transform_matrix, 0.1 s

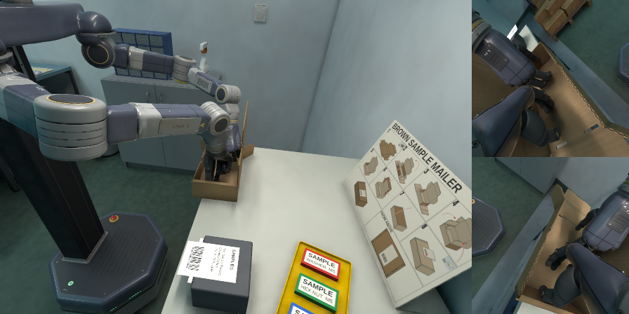R 528 -86 833, -6 -38 -92, 14 91 -38, 39, tips 16 19 123, 24 73 126, 6 73 125, -10 40 66, -21 39 59. L 569 44 826, 14 19 -97, -2 98 19, 41, tips 15 -21 125, 24 -82 126, 6 -73 126, -10 -40 66, -22 -39 60. Base. Camera 626 -648 1319, -3 83 -56, 99 8 6
right matrix: -0.988 0.140 -0.059 0.528 0.152 0.913 -0.379 -0.086 0.001 -0.384 -0.923 0.833; gripper: 0.039; thumb: 0.016 0.019 0.123; index: 0.024 0.073 0.126; middle: 0.006 0.073 0.125; ring: -0.010 0.040 0.066; little: -0.021 0.039 0.059
left matrix: -0.990 -0.020 0.143 0.569 0.008 0.982 0.191 0.044 -0.144 0.190 -0.971 0.826; gripper: 0.041; thumb: 0.015 -0.021 0.125; index: 0.024 -0.082 0.126; middle: 0.006 -0.073 0.126; ring: -0.010 -0.040 0.066; little: -0.022 -0.039 0.060
base: 0.000 0.000 0.000

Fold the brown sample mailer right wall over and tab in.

right matrix: -0.988 0.142 -0.061 0.531 0.155 0.913 -0.377 -0.089 0.002 -0.382 -0.924 0.830; thumb: 0.014 0.019 0.123; ring: -0.010 0.040 0.065
left matrix: -0.989 -0.019 0.144 0.570 0.021 0.963 0.269 0.058 -0.143 0.269 -0.952 0.802; gripper: 0.025; thumb: 0.015 -0.021 0.124; index: 0.024 -0.066 0.125; little: -0.021 -0.039 0.060
base: 0.000 0.000 0.001
